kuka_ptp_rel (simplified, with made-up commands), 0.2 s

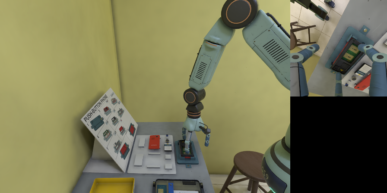R joints 28 27 127 11 19 -38, 317 -181 51, 0 0 -100, 100 0 0, 111, tips 0 -63 147, 55 32 147, -55 32 147. Torso joints 268. Base. Camera 449 570 573, 11 -93 -34, -99 -9 -6

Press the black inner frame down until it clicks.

PTP_REL {A1 -0.03, A2 0.51, A3 -0.02, A4 0.28, A5 -0.49, A6 -0.26}
GRIP(110.6)
